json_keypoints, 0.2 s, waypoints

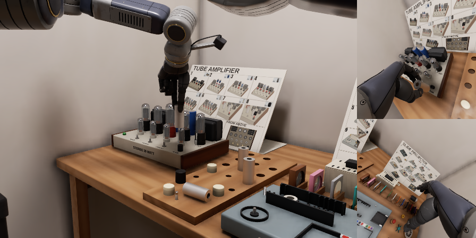R 481 -313 332, 0 0 -100, 100 0 0, 96, tips 15 -12 123, 21 106 124, 4 106 125, -13 107 122, -28 104 102. L 503 259 181, 0 0 -100, -62 -79 0, 19, tips 15 -28 124, 23 -62 126, 6 -62 126, -10 -42 56, -22 -42 51. Base. Camera -147 -355 342, 71 67 -22, 69 -73 0
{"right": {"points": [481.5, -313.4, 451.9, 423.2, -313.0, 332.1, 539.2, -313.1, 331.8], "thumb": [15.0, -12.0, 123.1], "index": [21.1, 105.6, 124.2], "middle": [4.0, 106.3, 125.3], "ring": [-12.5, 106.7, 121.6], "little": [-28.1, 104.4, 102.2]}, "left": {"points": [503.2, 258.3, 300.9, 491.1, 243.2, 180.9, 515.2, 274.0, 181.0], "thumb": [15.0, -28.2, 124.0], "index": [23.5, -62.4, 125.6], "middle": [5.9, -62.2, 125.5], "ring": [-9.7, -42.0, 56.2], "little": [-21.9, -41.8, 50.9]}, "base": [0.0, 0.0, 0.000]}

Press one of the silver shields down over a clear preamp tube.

{"right": {"points": [481.5, -313.4, 451.8, 423.2, -313.0, 332.0, 539.2, -313.0, 331.7]}, "left": {"points": [513.8, 307.7, 300.8, 506.6, 297.9, 180.8, 520.4, 318.3, 180.8], "thumb": [16.8, -45.7, 119.1], "index": [21.9, -53.3, 122.9], "middle": [5.4, -53.8, 122.2], "ring": [-10.7, -42.8, 55.4], "little": [-21.3, -41.1, 51.6]}, "base": [-0.1, 0.0, 0.000]}
